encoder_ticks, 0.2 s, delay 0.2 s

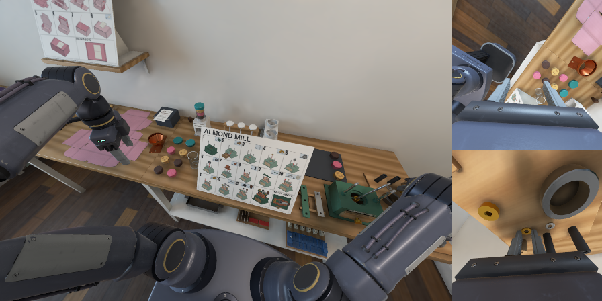R joints 33 54 -41 47 46 52 124, 537 -689 25, 44 -12 -89, 26 96 0, 20. L joints -3 -15 -20 98 -24 90 103, 272 407 281, 0 -1 -100, 87 50 -1, 70. Torso joints 498. Base. Camera 47 18 658, 63 16 -76, 24 -97 0
2421,2665,1578,2584,2574,2640,3455,20,2011,1878,1825,3165,1779,3076,3214,70,498,0,0,2048

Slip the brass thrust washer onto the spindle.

2410,2643,1567,2577,2559,2668,3474,14,2011,1878,1825,3166,1779,3076,3214,70,498,0,0,2048
